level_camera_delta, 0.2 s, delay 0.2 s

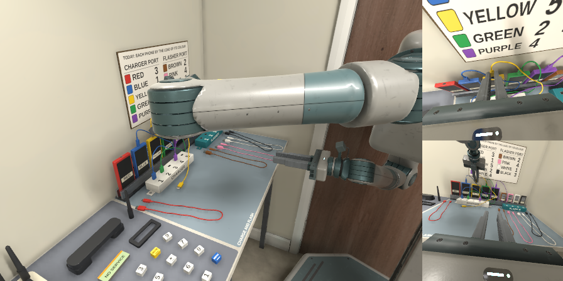R 238 456 735, -86 10 50, 50 -1 87, 26. L -224 380 827, -64 70 32, 44 0 90, 11. Base. Camera 569, -1 46 89, 100 1 0

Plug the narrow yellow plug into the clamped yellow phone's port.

R500500500 L500505500499500499489 B500500500
